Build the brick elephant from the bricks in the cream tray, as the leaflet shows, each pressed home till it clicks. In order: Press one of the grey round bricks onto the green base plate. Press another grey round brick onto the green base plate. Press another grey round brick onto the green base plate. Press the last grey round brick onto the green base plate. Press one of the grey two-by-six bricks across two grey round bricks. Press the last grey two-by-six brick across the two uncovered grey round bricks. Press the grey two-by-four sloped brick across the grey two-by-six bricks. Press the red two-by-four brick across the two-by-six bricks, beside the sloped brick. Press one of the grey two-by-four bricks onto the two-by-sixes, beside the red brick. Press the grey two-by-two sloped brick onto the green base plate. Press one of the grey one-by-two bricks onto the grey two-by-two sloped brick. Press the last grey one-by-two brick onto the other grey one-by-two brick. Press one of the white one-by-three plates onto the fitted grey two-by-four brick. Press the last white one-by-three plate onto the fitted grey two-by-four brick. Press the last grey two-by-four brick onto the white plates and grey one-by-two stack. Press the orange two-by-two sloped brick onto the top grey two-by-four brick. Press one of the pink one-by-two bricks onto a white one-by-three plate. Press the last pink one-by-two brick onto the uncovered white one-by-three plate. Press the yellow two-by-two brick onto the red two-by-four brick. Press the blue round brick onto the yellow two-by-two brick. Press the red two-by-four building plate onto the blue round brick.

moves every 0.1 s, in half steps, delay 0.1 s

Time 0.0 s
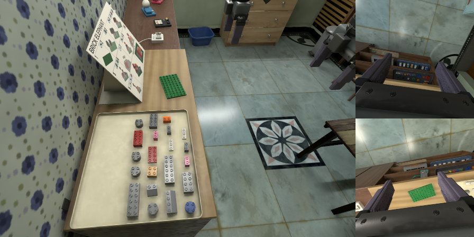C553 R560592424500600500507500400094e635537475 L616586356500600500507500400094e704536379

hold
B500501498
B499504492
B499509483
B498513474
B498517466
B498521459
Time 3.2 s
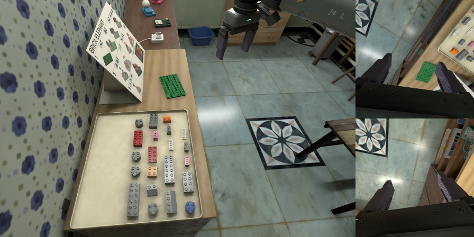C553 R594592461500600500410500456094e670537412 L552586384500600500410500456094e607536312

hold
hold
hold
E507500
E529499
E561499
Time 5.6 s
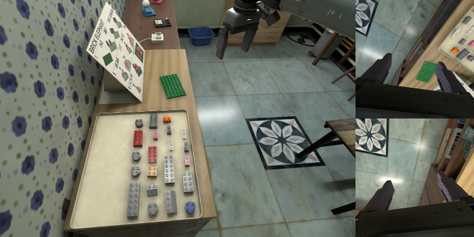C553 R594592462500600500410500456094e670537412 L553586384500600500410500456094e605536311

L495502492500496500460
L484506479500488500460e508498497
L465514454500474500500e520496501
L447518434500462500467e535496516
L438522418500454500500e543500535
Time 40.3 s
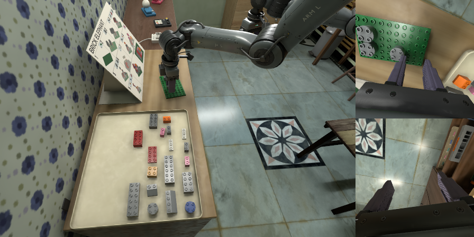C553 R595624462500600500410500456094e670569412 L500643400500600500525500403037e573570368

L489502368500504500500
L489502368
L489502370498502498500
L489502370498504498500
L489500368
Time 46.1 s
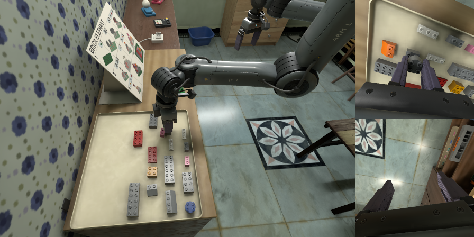C553 R594624462500600500410500456094e670569412 L499642352500600499522499402030e583576344

L517498631502498500500
L516498633502496500500
L518500633
L517500631500498500500
L517500629500496500500
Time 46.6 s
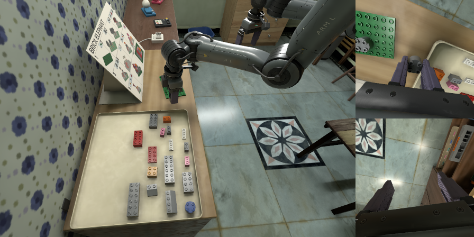C553 R594624462500600500410500456094e670569412 L505641391500600500525500403030e578574355

L515500623e484478581
L514504609502498500500
L511504573
L507504536
L501502512
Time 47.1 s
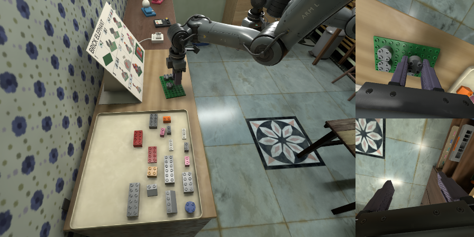C553 R595624462500600500410500456094e671569412 L508642415500600500527500404030e575569371

L500500504
hold
hold
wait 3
L498502498500502500500
L498506498500504500500
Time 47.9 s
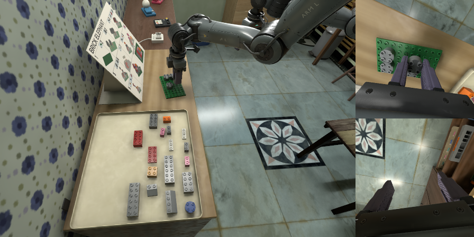C553 R594624462500600500410500456094e670569412 L508642416500600500526500404030e575569372

L498508498500504500500
L500510500
L500516500
L500520500
L498518500
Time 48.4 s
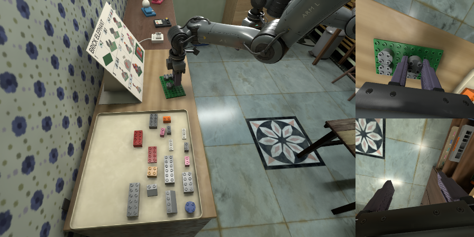C553 R594624462500600500410500456094e670569412 L508645415500600500524500403030e576568373

L496514500
L496510500
L500508500
L502506500
L500504500
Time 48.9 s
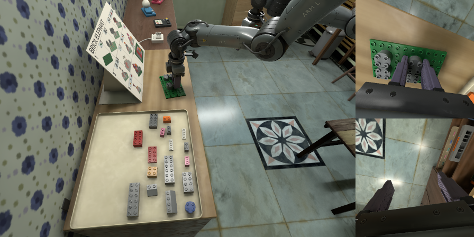C553 R594624462500600500410500456094e670569412 L507649416500600500524500403030e576568374

hold
L500504498
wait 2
L502510498
L502516498
L502516498
hold
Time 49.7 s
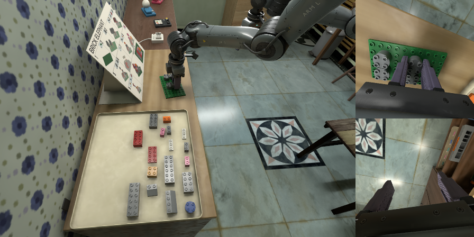C553 R594624462500600500410500456094e670569412 L507650416500600500525500403030e576568375

L502510498
L502506498
L502502498
hold
hold
L500502498500500500512
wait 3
L500500500
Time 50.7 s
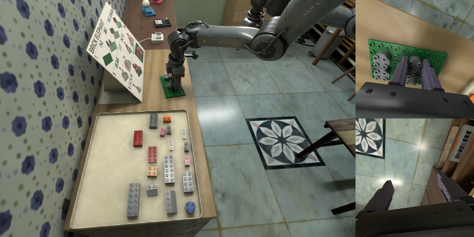C553 R594624462500600500410500456094e670569412 L507650415500600500524500403042e576568375

hold
hold
hold
L500484498500500500540
L499470490500500500540
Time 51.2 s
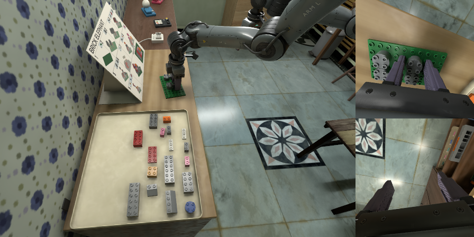C553 R594624462500600500410500456094e670569412 L507649415500600500524500403042e576568375

L498468466498502500540
L498474438498504500540
L495486406500504500540
L494498384500504498528
L493502372500506498500
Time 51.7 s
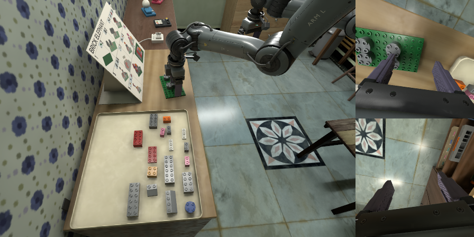C553 R594624462500600500410500456094e670569412 L506643399500600500522500402082e577572363

L491500372500506500500
L493502372500506500500
L493502374500506500500
L493502374500506500500
L493502374500506500500
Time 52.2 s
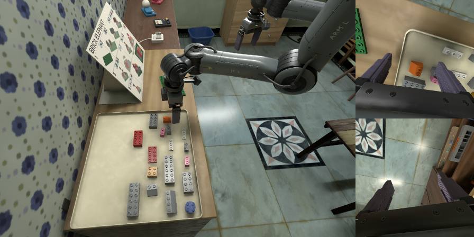C553 R594624462500600500410500456094e670569412 L504643361500600501515501401094e587576346

L493502372498506500500
L493502372498506500500
L493500372500506500500
L493500374500506500500
L492500384498506502500
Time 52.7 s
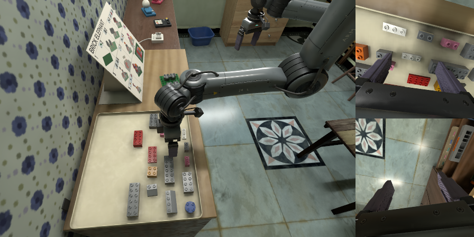C553 R594624462500600500410500456094e670569412 L502643329500600501510501401094e588576344

L493502398498506502500
L497502432
L498500466
L499500488
hold
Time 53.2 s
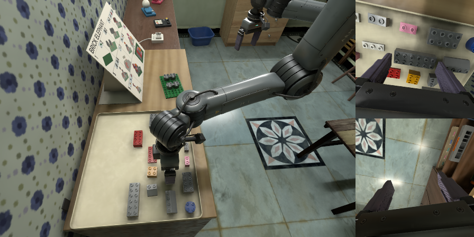C553 R594624462500600500410500456094e670569412 L501644309500600500507500400094e583576342

hold
hold
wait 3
L500502502
L498504502
L498510502
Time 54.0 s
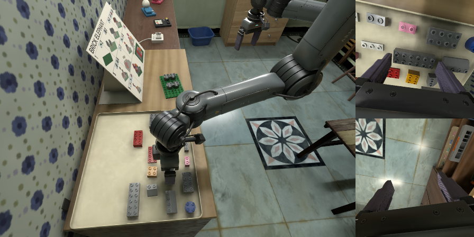C553 R594624462500600500410500456094e670569412 L501644309500600500507500400094e583576342

L500514500
L500514500
L500512498
L500508498
L500504500
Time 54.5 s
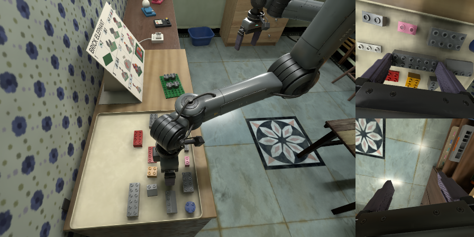C553 R594624462500600500410500456094e670569412 L501647309500600500507500400094e581576343

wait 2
L500502502500500500460
L500502502500500500460
L500502502500500500460
hold
L500504502500500500460
L500504502500500500490
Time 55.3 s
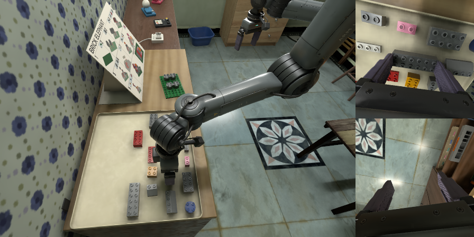C553 R594624462500600500410500456094e670569412 L501647309500600500507500400088e581576343

L500502502500500500490
L500504502500500500490
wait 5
L502488502
L502472504
L499460512
L498458530500498498500
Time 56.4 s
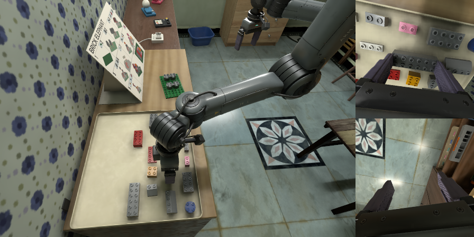C553 R595624462500600500410500456094e670569412 L501643310499600500507500400088e583576341

L499474564500496498500
L497492594500494500500
L496500617500494500500
L497498623502494500500
L495498625502494500500
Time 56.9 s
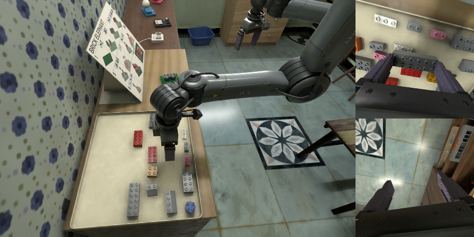C553 R595624462500600500410500456094e670569412 L500638330500600499511499401088e587576339

L495500625500494500500
L495500627500494500500
L495498625502494500500
L495498627502494500500e461496539
L495498627502494500500e457492549
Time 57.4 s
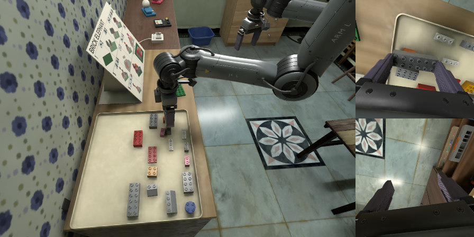C553 R594624462500600500410500456094e670569412 L499638364500600499517499401088e582576342

L495498627500494500500e460490557
L497500623500494500500
L497500625500494500500
L495500625502496500500
L494502615502496500500
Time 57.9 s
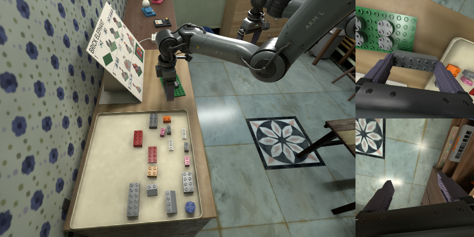C553 R595624462500600500410500456094e671569412 L498638399500600499523499403088e570572359

L497504598500496502500
L501504566500496502500
L500504534
L499502510
L500500502
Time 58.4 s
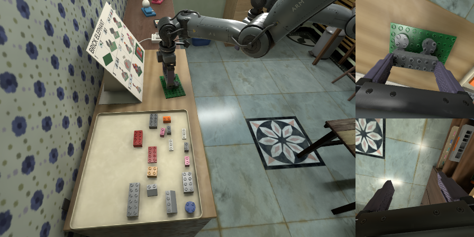C553 R595624462500600500410500456094e670569412 L497639421500600500526500403088e566565375

hold
hold
hold
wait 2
L500504500
L498508502500502500500
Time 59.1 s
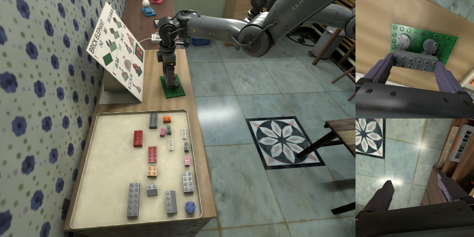C553 R594624462500600500410500456094e670569412 L497639421500600500526500403088e566565375

L500508502
L500506500
L500506500
hold
L500504500
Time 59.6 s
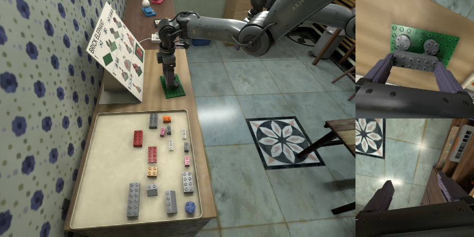C553 R594624462500600500410500456094e670569412 L497641421500600500525500403088e566565376

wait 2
L502514498
L502522498
L504524498500500500500
L504522496
L504514496
L504508498
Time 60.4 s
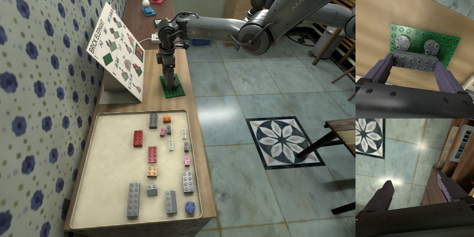C553 R594624462500600500410500456094e670569412 L497642421500600500525500403088e566564377

L502504498
L502502498
L502500500
hold
hold
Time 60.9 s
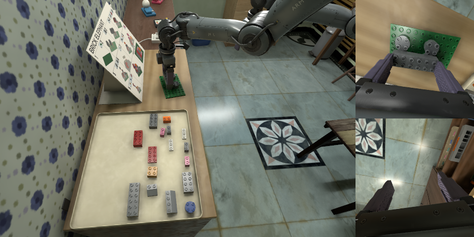C553 R594624462500600500410500456094e670569412 L497642421500600500525500403088e566565376

hold
L500500500500500500510
hold
hold
hold
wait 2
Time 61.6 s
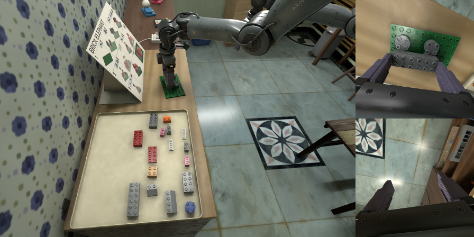C553 R594624462500600500410500456094e670569412 L497642421500600500525500403094e566565376

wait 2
L499488490
L496478476
L490482445500502500500
L484492413500504500500
L482498389500504500500
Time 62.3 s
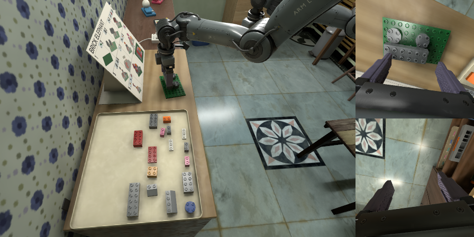C553 R594624462500600500410500456094e670569412 L496638413500600500524500403094e566567371

L481500381500504498500
L479504377500506498500
L477506375500506500500
L479506375
L481506375498504500500
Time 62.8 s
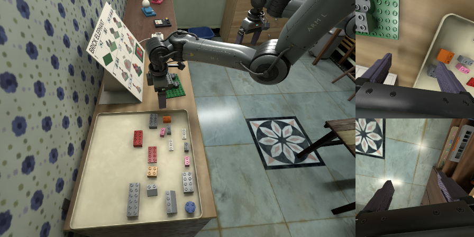C553 R594624462500600500410500456094e670569412 L490639380500600501519500402094e570573354

L479506375498506500500
L479508375
L479506377500504500500
L479506377500506500500
L479506375
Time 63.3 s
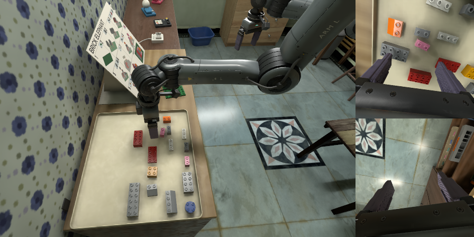C553 R595624462500600500410500456094e670569412 L485641345501600500515500401094e571574346

L479506375498504502500
L479506377498506500500
L479506377500504500500
L479506375500504500500
L479506377500504500500
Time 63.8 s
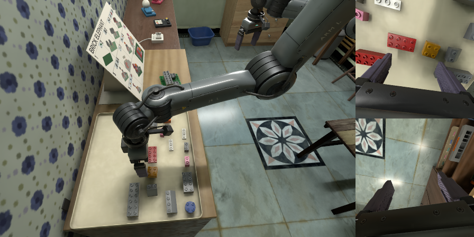C553 R594624462500600500410500456094e670569412 L479642311500600501510501401094e563572339

L480504387498504500500
L483504405498504502500
L489504435
L496502466
L499500488
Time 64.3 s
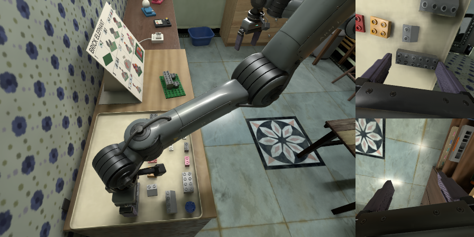C553 R594624461500600500410500456094e670569412 L475644286500600500507500400094e552567328

hold
hold
hold
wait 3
L498502502
L498504502
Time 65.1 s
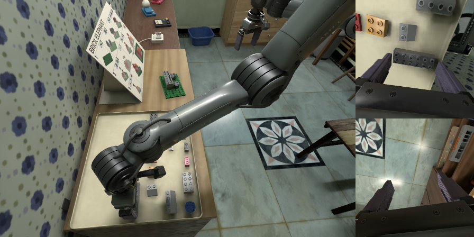C553 R594624462500600500410500456094e670569412 L475644285500600500507500400094e551567327

L498510500
L500516500
L500514500
L500512500
L500508500
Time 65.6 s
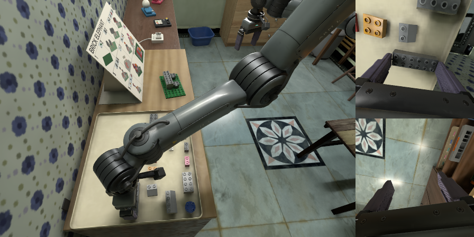C553 R594624462500600500410500456094e670569412 L474647286500600500507500400094e550566327

hold
L500504500
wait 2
L500504500500500500460
L500504500500500500460
L500504500500502500460
hold
L500504500500500500500
L502504500500500500490
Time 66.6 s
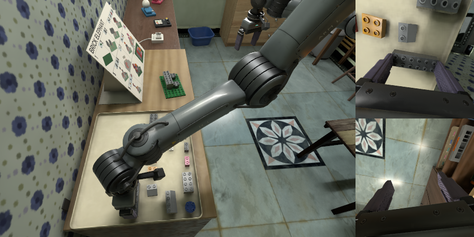C553 R594624462500600500410500456094e670569412 L474647286500600500507500400089e550566327

L502504500500500500490
L502504500500500500490
hold
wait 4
L502490500
L502474504
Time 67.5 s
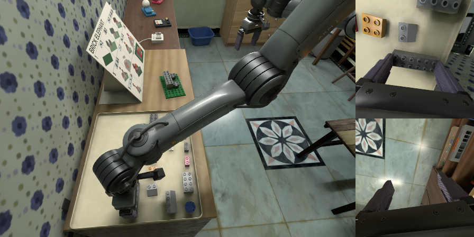C553 R594624462500600500410500456094e670569412 L474647286500600500507500400088e550566327

L505458520
L509456541500498500500
L517470575500496500500
L523486603500496498500
L527496620500496498500
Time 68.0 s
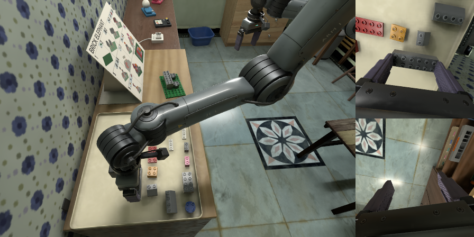C553 R594624461500600500410500456094e670569412 L477638298500600500509500400088e558570331

L527496622502496500500
L527494622502496500500
L529494622502496500500
L529494622500496500500
L527494620500496500500
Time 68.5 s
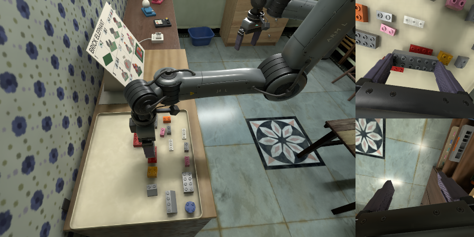C553 R594624462500600500410500456094e670569412 L485636331500600500513500401088e571574339

L527494620502494500500
L527494622502494500500
L527494622500496500500
L527494620500496498500e487498515
L527494620502496500500e482496523
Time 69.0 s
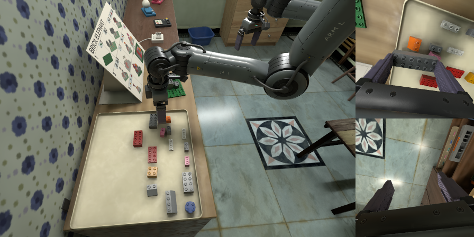C553 R595624462500600500410500456094e670569412 L492635365500600499517499402088e576575342

L527494622502496500500
L529496622500496500500
L527498620500496500500
L527498620502496500500
L527500620502496498500
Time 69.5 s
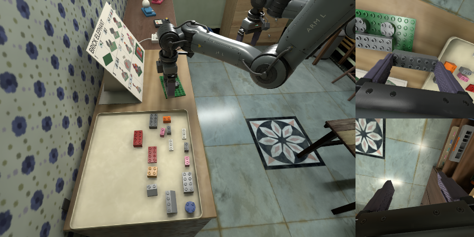C553 R594624462500600500410500456094e671569412 L500634398500600499522500402088e571574351

L524504611500496500500
L521504595500496500500
L517504563
L508504531
L501502510
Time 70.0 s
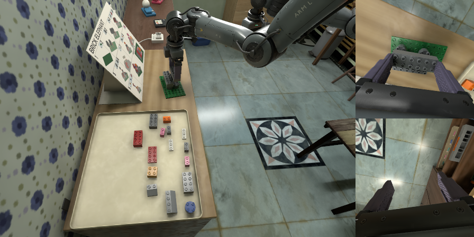C553 R595624462500600500410500456094e671569412 L505634423500600499525499403088e568569368

L500500504
hold
hold
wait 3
L500506498
L500512498
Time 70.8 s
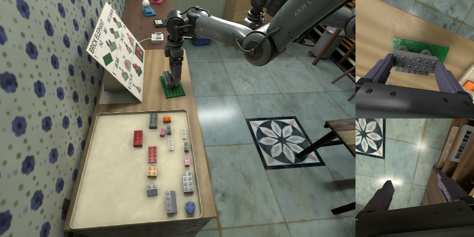C553 R594624462500600500410500456094e670569412 L506635424500600500525500403088e568569369

L500518500
L500522500500498502500
L498520500
L496514500
L496508500
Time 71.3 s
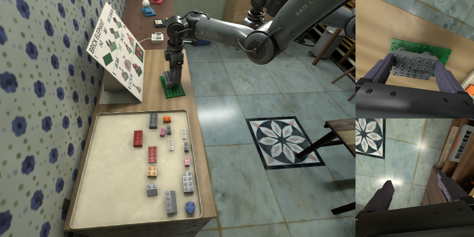C553 R595624462500600500410500456094e670569412 L505640423500600500525500403088e570568372

L498508498
L500506498
L500504500
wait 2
L502514498
L504522498
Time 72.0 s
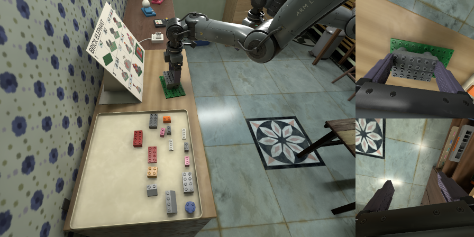C553 R594624462500600500410500456094e670569412 L505641423500600500525500403088e570568372

L504526496
L504524496
L504516496
L504508496
L504504496
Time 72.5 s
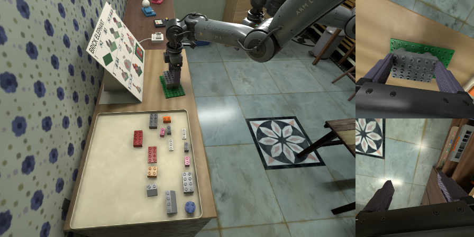C553 R594624462500600500410500456094e670569412 L505642424500600500525500403088e571568373

L504502498
L502502498
hold
hold
L500502500500500500510
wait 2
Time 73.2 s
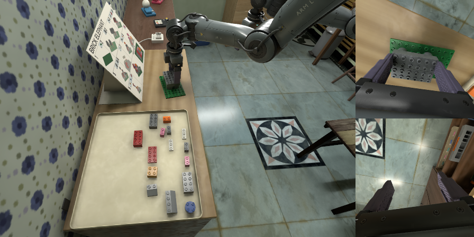C553 R594624462500600500410500456094e670569412 L505642423500600500525500403088e571568372

hold
L502502498
L502498498
L502494500
L500490500
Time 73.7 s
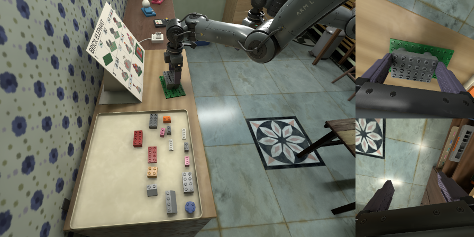C553 R595624462500600500410500456094e670569412 L505642423500600500525500403094e571568372

L498490500
hold
hold
L501498492500500498476
L500494476
